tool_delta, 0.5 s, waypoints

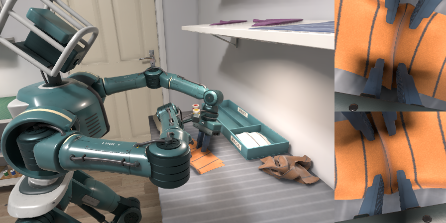R 40 482 706, 28 94 20, 54 2 -84, 21. L 105 482 745, -26 95 -17, -54 0 84, 20. Base. Camera 498, -3 39 92, 100 7 0

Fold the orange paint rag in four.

R499500502500500500487 L499500504500500500490 B500500500
